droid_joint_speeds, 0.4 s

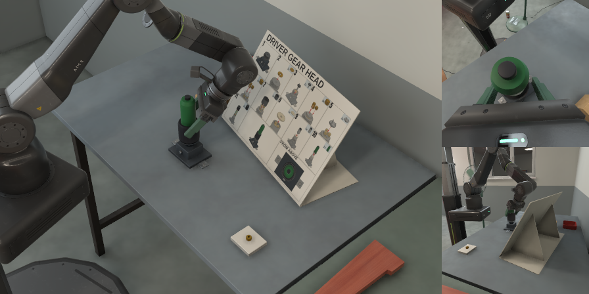R joints 30 56 69 12 91 16, 446 -245 891, -41 47 -78, 76 65 0, 72. Torso joints 470. Base. Camera -607 -1080 2022, 61 42 -67, 57 -82 0

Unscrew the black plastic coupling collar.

[0.40, -0.22, 0.37, 0.82, -0.57, 0.99, 0.35, 0.000, 0.000, 0.000, 0.000]
